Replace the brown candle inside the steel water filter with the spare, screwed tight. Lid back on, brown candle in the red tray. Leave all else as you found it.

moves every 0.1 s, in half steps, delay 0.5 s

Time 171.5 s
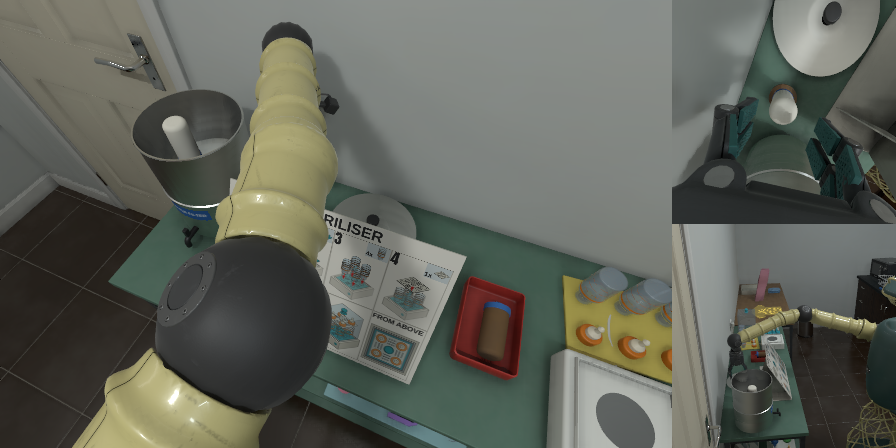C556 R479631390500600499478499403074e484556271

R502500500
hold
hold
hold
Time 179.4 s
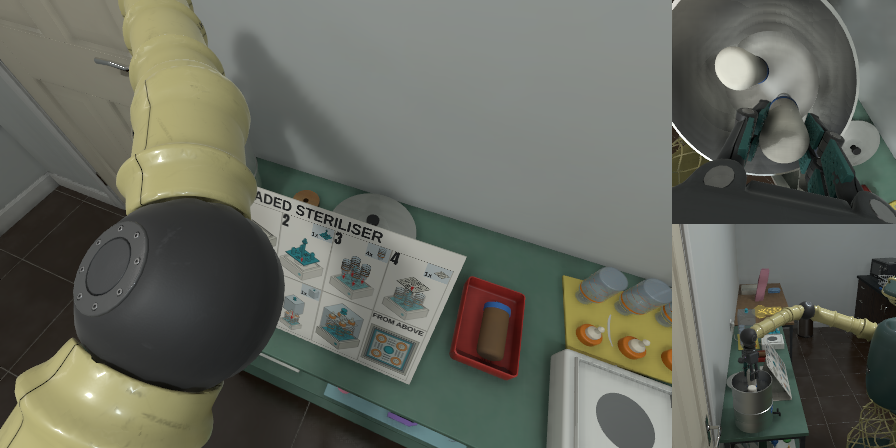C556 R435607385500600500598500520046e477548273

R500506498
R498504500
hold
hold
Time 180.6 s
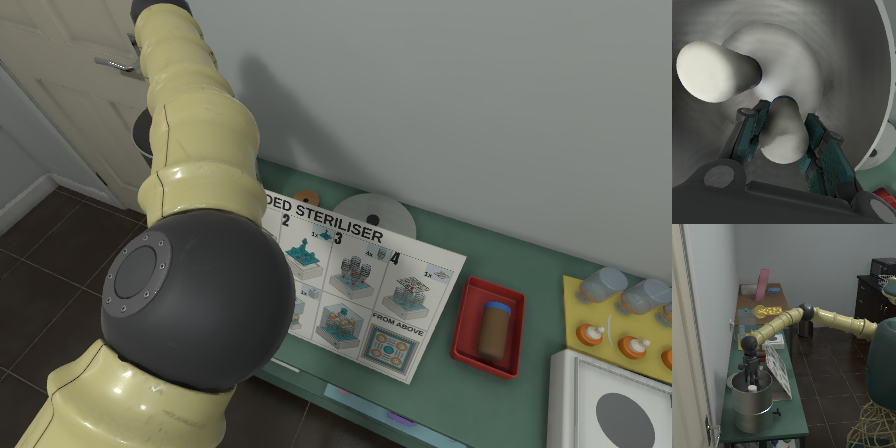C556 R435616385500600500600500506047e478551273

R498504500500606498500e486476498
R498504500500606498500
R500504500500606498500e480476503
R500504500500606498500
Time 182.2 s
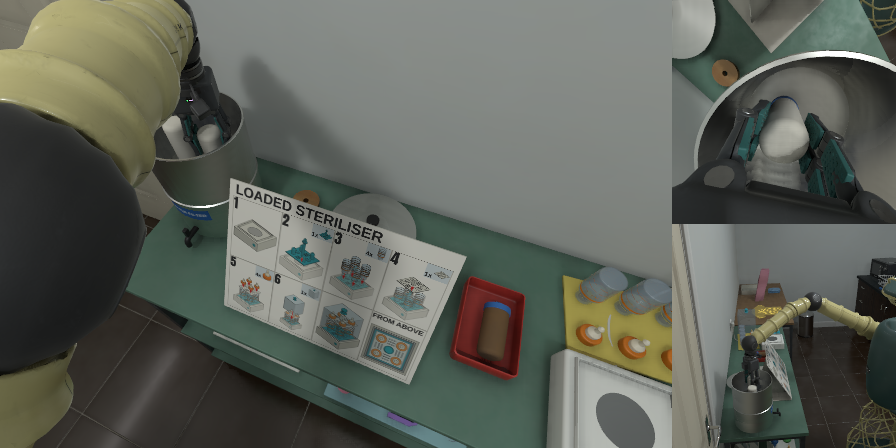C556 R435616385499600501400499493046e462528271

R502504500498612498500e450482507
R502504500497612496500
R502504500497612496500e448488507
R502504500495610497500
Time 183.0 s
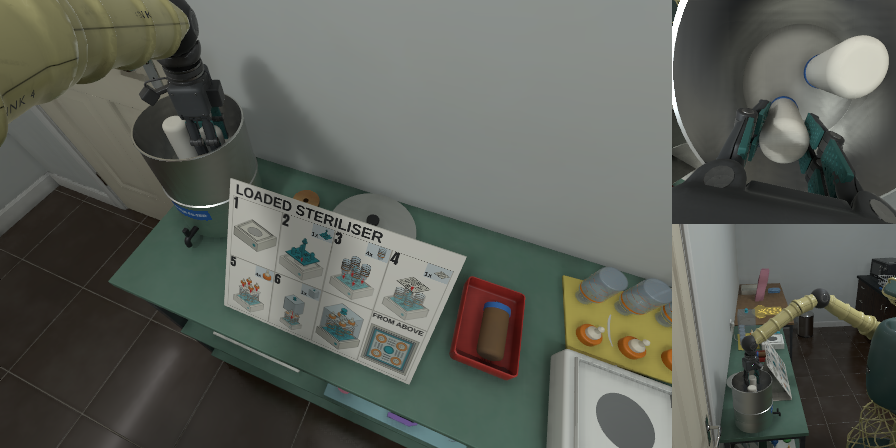C556 R435616385499600501504499600046e444518271

R504504499498582500500e479504507
R504504499498560500500e505504503
R504504499498540500500e514504502
hold
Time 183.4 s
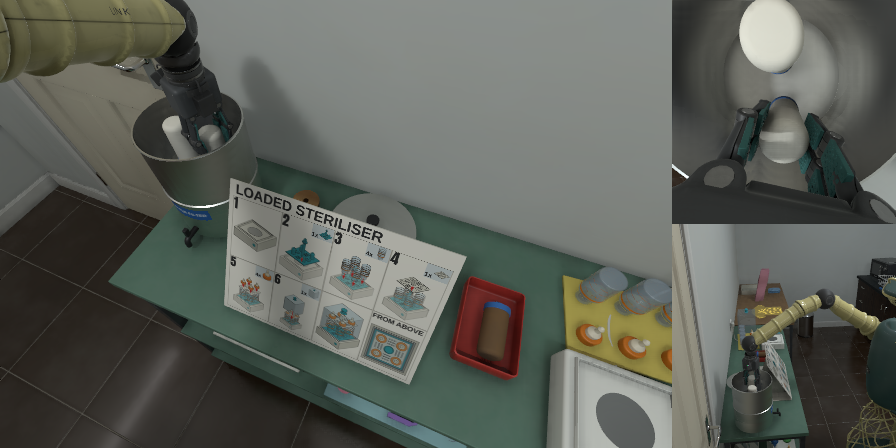C556 R435616385500600501577499564046e432516272

R504504499498504500500
hold
hold
R504504499498500500518
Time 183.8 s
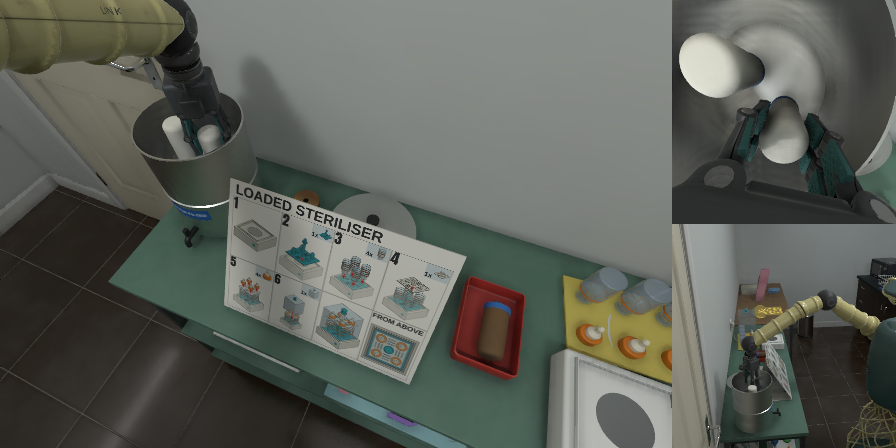C556 R435616385500600501599500515046e427515273

hold
hold
R500500500
R498498498500496500500
R498500500500486500500
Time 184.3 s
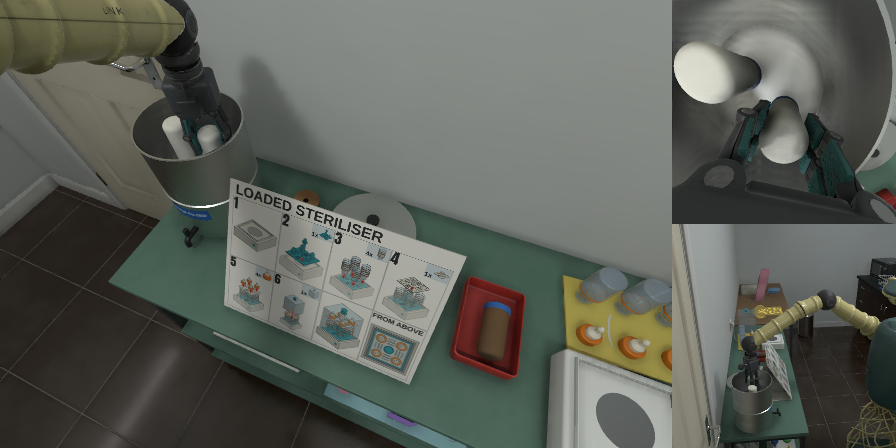C556 R435616385500600500600500509046e428516273

R500500500500470500500
R500500500500446500500e530502496
R500500500500424500500
R500500500500406502500
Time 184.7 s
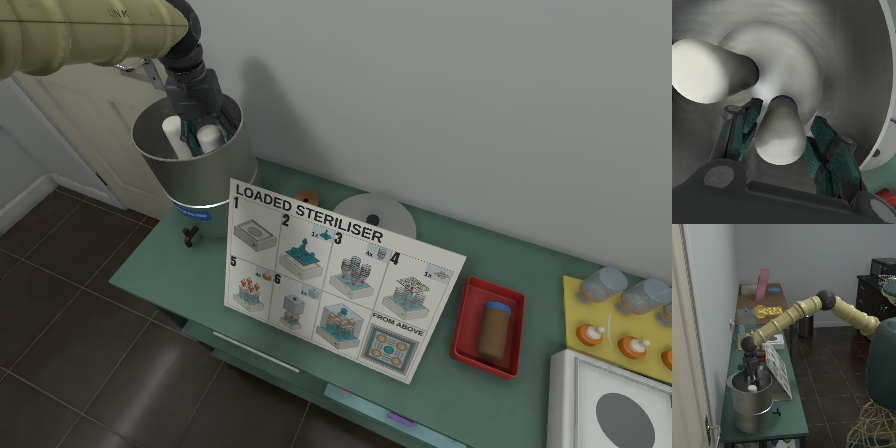C556 R435617385500600500600500509065e428516273

R498500500500394502500e552510495
R500498498500390500500
R500500498500388500500e554516497
R498500500500390502500
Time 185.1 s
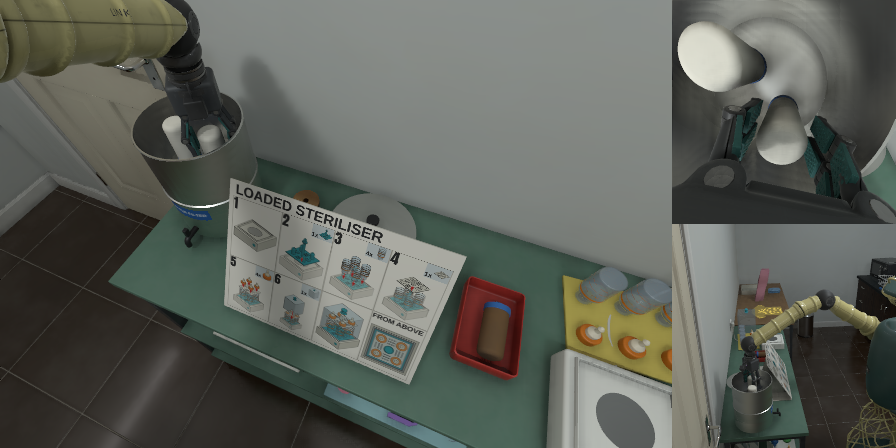C556 R435617385500600500595500533065e431516273

R500500500498390502500
R500500500498390502500e544524500
R498498500500390502500
R500500500500392502500e544526498
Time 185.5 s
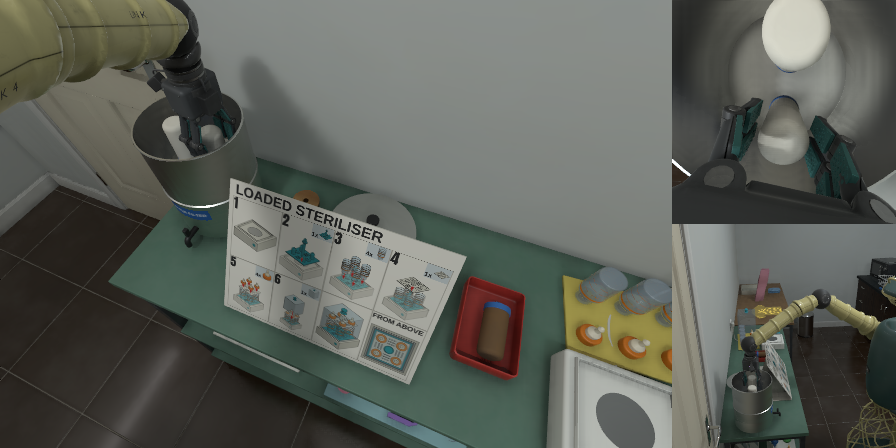C556 R435617385500600500545500589065e441518272

R498500500500390500500
R500500500500390500500
R498498500500388502500e538528499
R500498500500390502500
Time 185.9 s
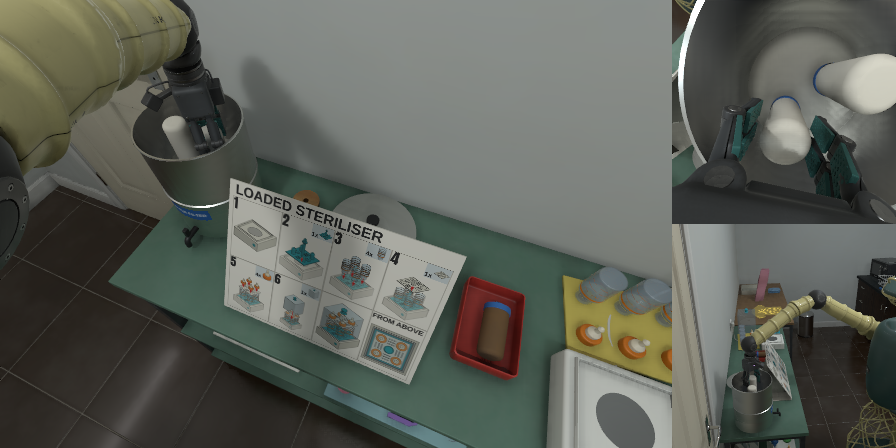C556 R435617385500600500463500593065e452523272

R500502500500390502500e533530502
R500500500500392500500
R498500500500396500500e527530502
R498500498500396500500
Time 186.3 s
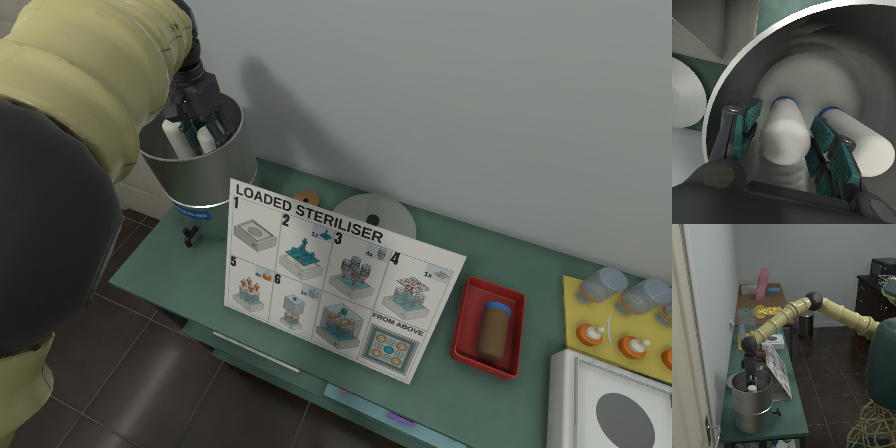C556 R435617385500600500406500535065e460528272

R500502500500396502500
R500500500500394502500e520528501
R498500500500394500500
R500498500500396500500e516524502
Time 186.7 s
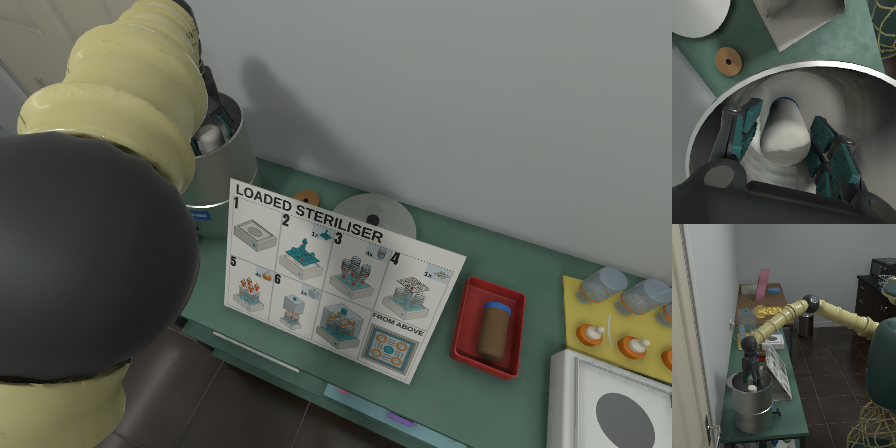C556 R435617385500600500411500454065e467534272

R500498500500394500500
R500500500500394500500e516526502
R498500498498396500500
R498500500498394502500e512526502
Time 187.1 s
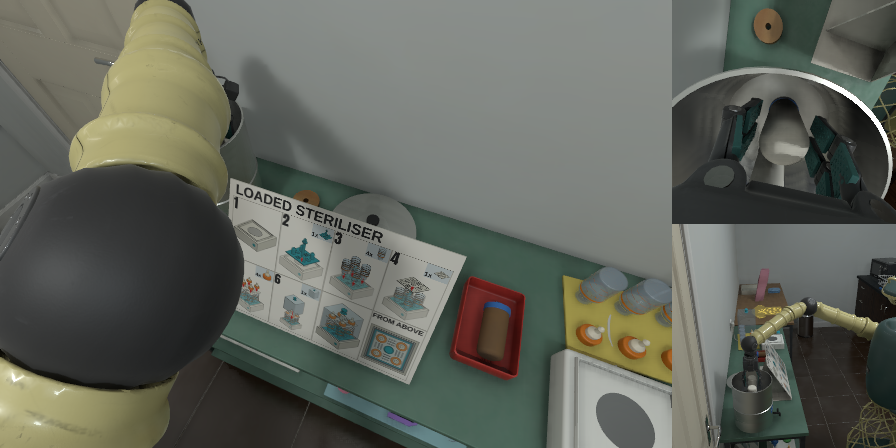C556 R435617385499600500471500404065e472540272

R500498500500394502500
R500500500500396502500e512524500
R500500500500400500500
R498500500500418500500
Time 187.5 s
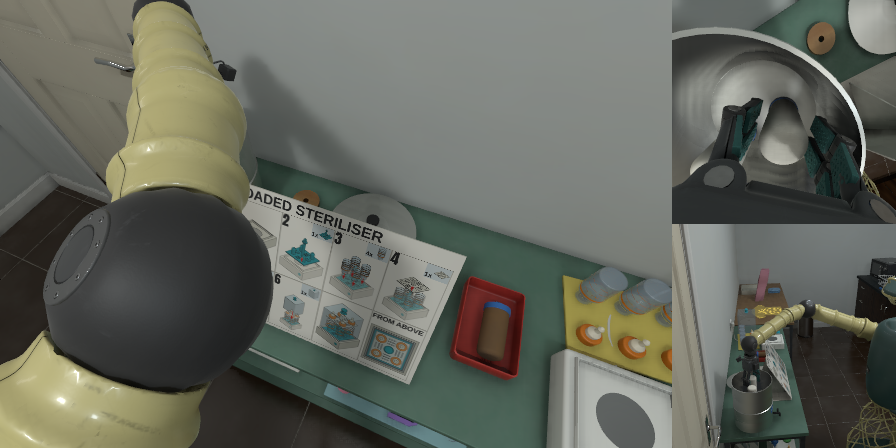C556 R435616385500600500548500412065e476545272

R498500500500442500500e506512499
R498500498500470500500
R500500500500488500500
R500498500500498500500
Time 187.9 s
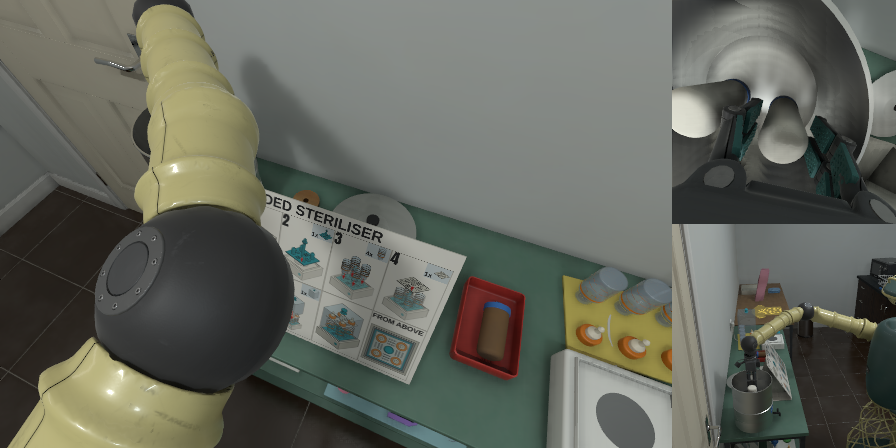C556 R435616385500600500597500474065e478550273

hold
hold
hold
R500500500500500500460
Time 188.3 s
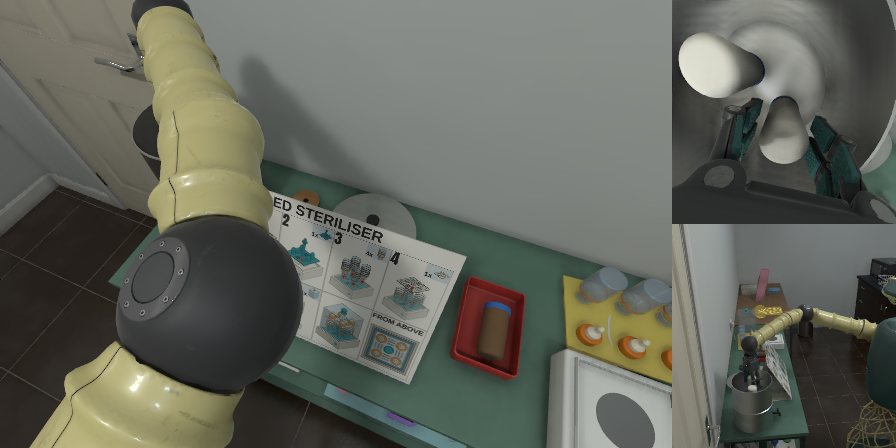C556 R435616385500600500598500519065e479553273

R498500500500500500460
R498500500500500500460
R500500500500500500490
R500500500500502500490
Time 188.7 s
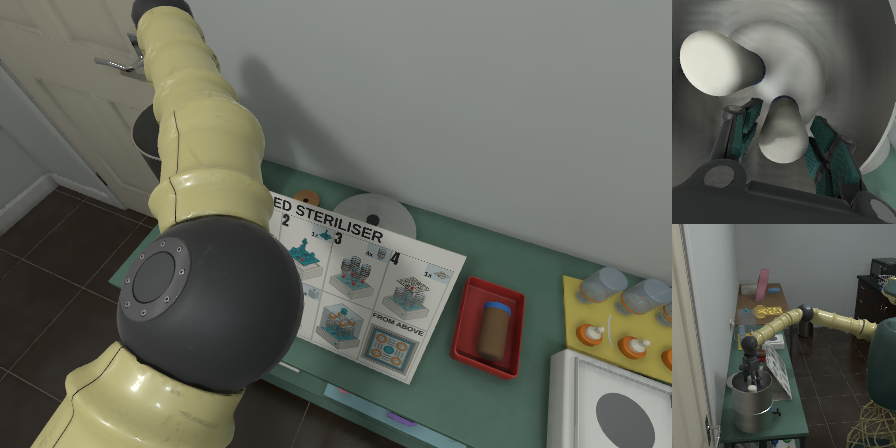C556 R435616385500600500598500520065e479553273

R500500500500512500490
R500500500500528500500
R500500500500550500500e498494498
R500500500500572500500
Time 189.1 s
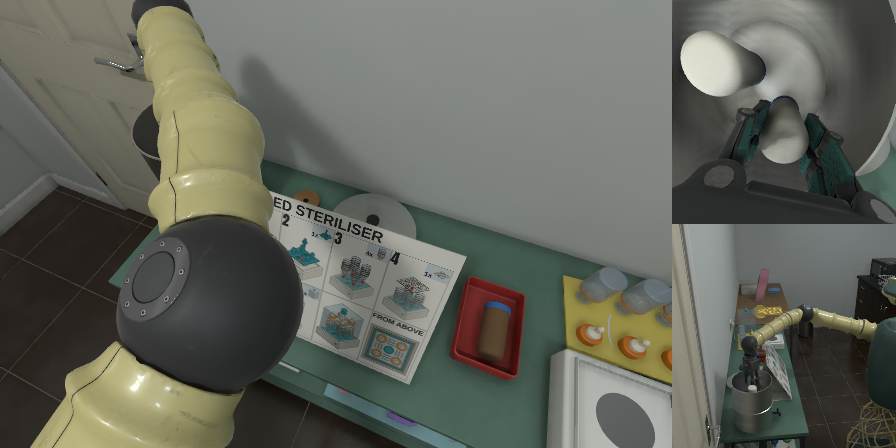C556 R435616385500600500598500520046e479553273

R500502500500590498500e479460497
R500502500500602498500
R500502500500604498500
R500502500500604498500
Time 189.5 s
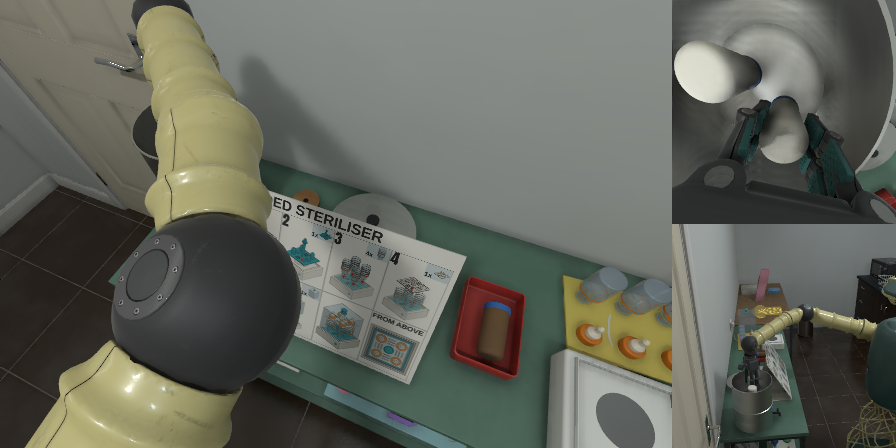C556 R435616385500600500600500505046e479552273

R500502500500606498500e482474498
R500502500500606498500
R500502500498604498500e480476499
R502502500498604498500
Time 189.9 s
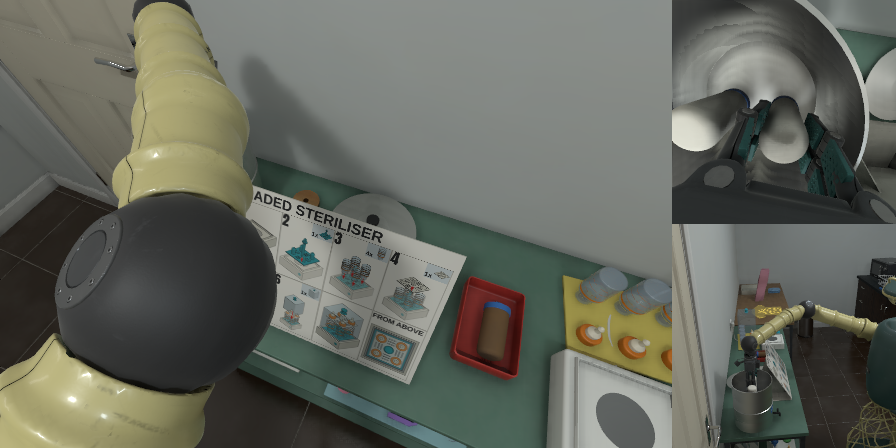C556 R435616385499600500580501440046e476545273

R502502500498604498500e476476501
R500502500497606496500
R500502500498606498500e470476502
R502502500498608498500
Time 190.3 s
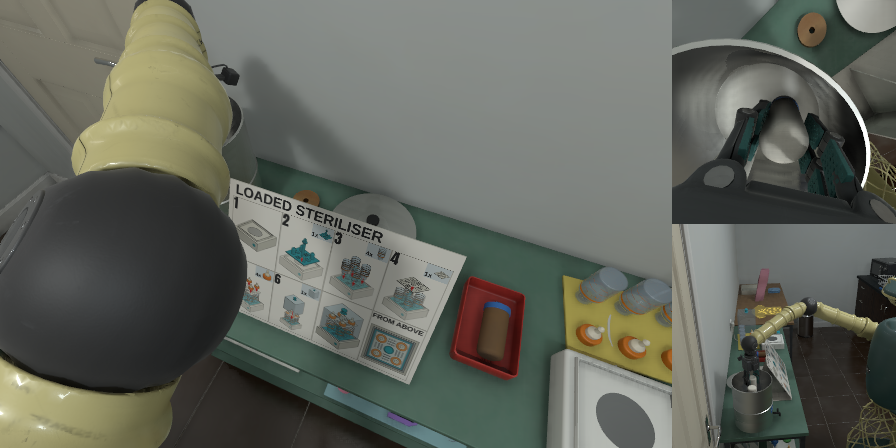C556 R435616385499600501513501401046e472539272

R502502500498610498500e468476502
R502502500498610498500
R502502500498612498500
R502502500498612498500e462478503
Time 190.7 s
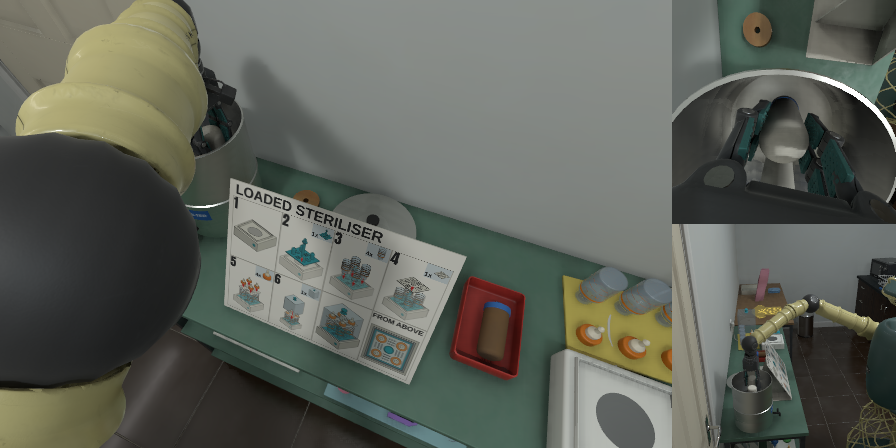C556 R435616385499600501438500422046e467533271

R502502500498604498500
R502502500498596498500e468486502
R502502500498592498500e476490501
R502502500498598498500
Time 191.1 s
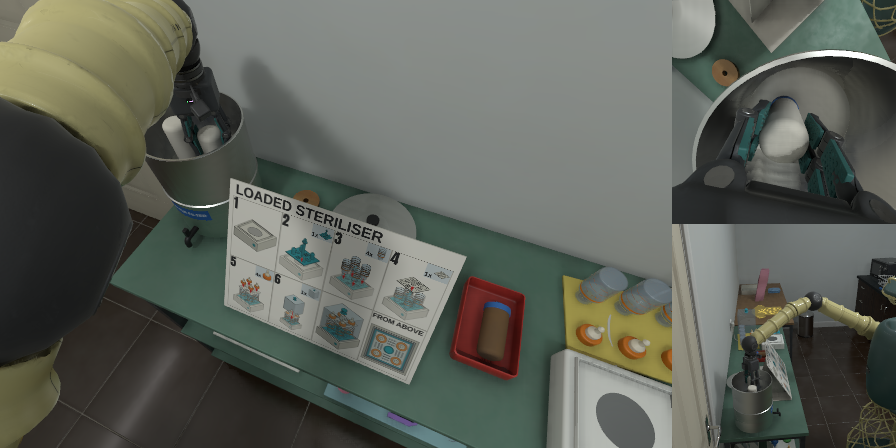C556 R435616385500600501400500493046e461527271

R502502500498606498500
R502502500498610498500e452484504
R502502500497610496500
R502502500497610496500e448488505
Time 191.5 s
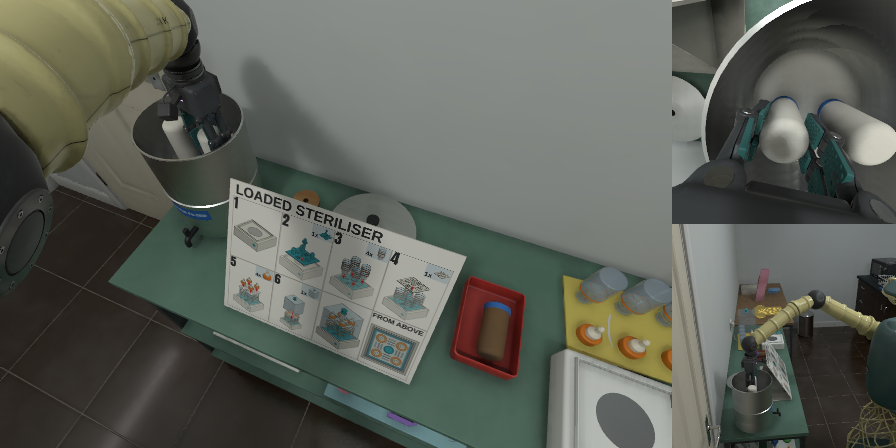C556 R435617385499600501424499565046e453523271

R502502500497610496500
R504502499496610499500
R504502499496608499500
R504502499496600499500e450500507
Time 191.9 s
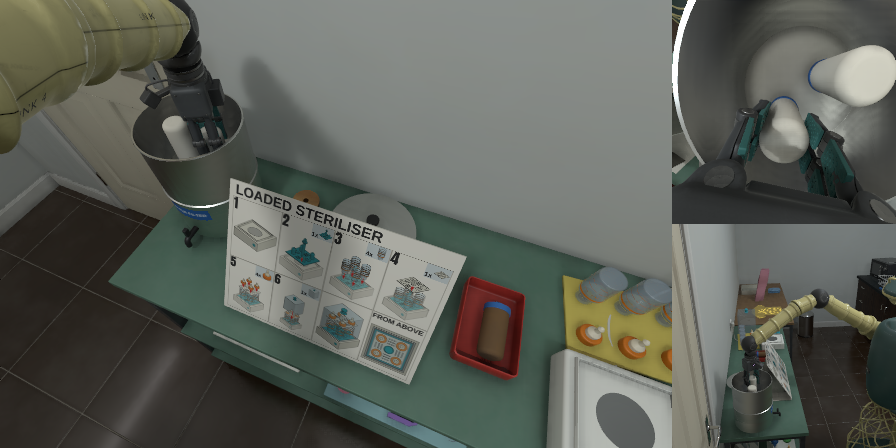C556 R435617385499600501494499600046e445519272

R504502499498590498500e473504506
R504502499498568498500e494504503
R504502499498546498500e508504503
R504502499498524500500
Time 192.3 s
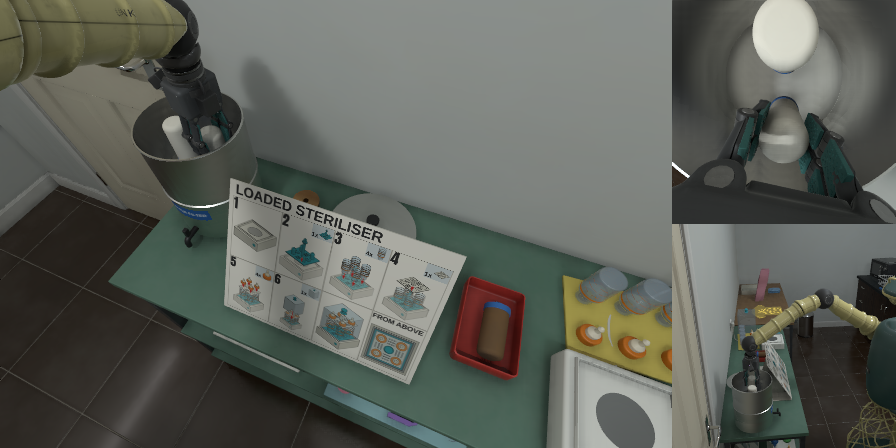C556 R435617385499600501569500572046e434516272

R504502499498510500500
hold
hold
R504502499498498500518
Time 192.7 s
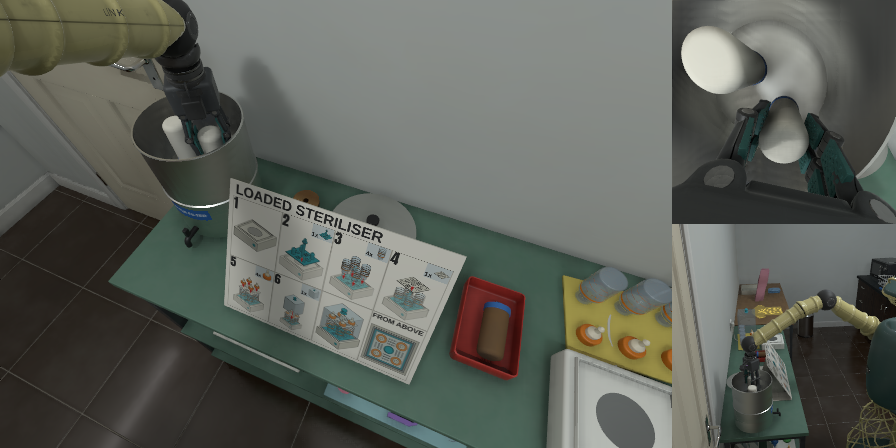C556 R435617385500600501598500520046e428516273

hold
hold
hold
R496498499500494500500
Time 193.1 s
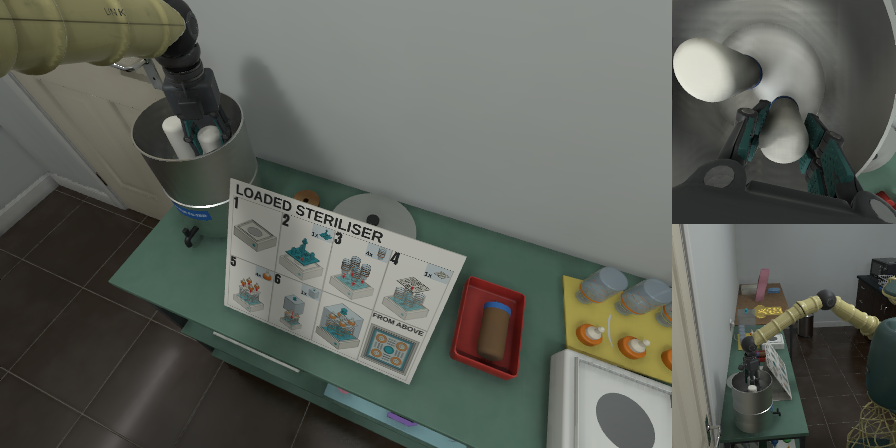C556 R435617385500600500599500512046e428516273

R498500500500484500500
R500500500500468500500
R500500500500446500500
R498500500500422500500e542506496
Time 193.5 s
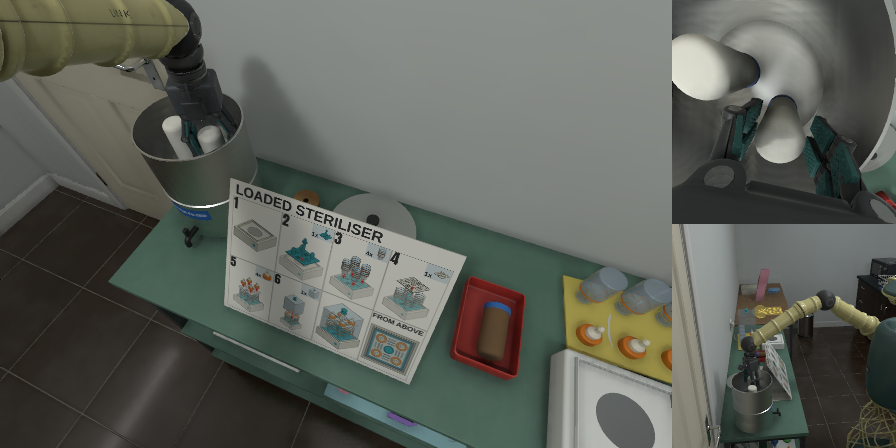C556 R436617385500600500599500513064e429516273

R498500500500404502500
R502498500500394502500
R502498498500390502500e552514495
R498500498500390500500
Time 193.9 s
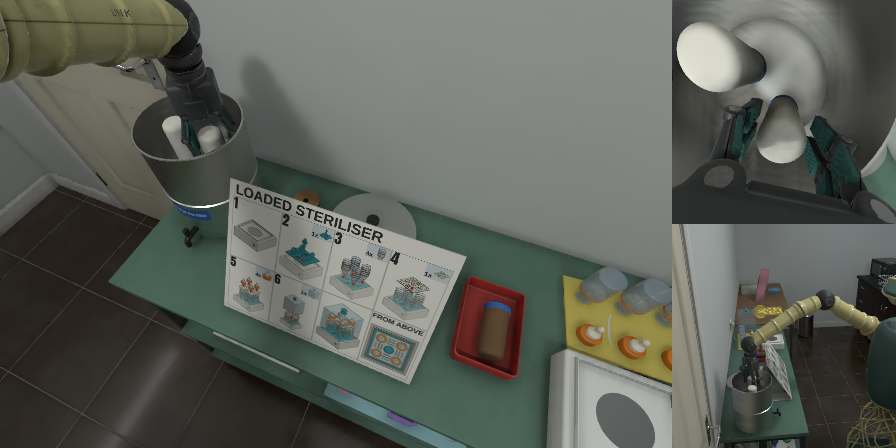C556 R435617385500600500595500531064e430516273

R498500500500390500500e550520497
R498500500500390502500
R500502500500390502500
R500500500500390502500
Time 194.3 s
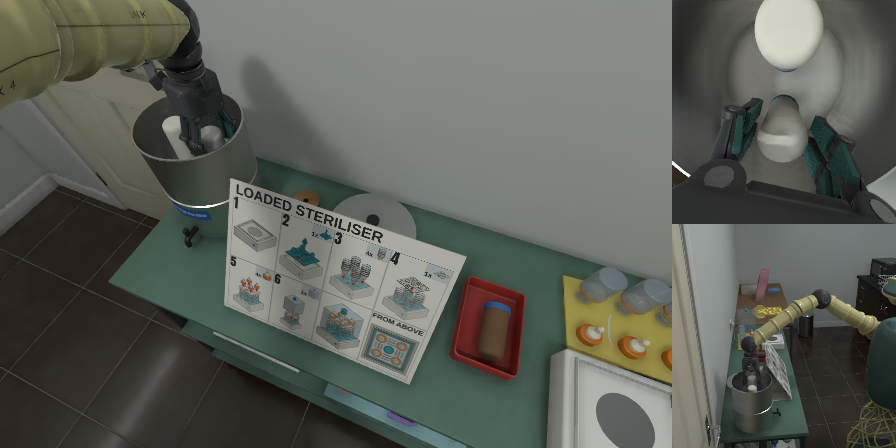C556 R435617385500600500550500587064e440518272

R498500500500390500500e544528500
R498500500500390500500
R502500500498390502500
R500498500498390502500e534528501
